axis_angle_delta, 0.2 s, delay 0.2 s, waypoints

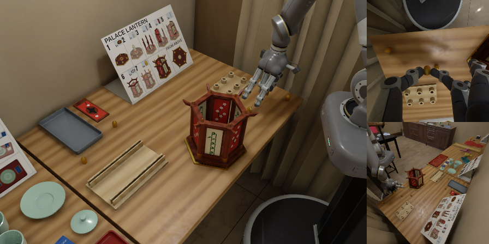R 303 -314 122, 3 3 -100, 62 79 4, 14, tips 0 -22 175, 30 104 172, 0 15 177, -30 106 172. Base. Camera 488 805 969, 10 -71 -69, -99 -15 2

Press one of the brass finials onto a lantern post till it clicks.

position: 1.0 2.7 10.3; rotation: 0.20 0.24 -0.95 1.9; gripper: 0.0; thumb: 0.0 2.3 -1.1; index: 0.0 -0.5 0.3; middle: 0.0 -3.4 -1.8; ring: 0.0 0.3 -0.2
base: 0.0 0.0 0.0
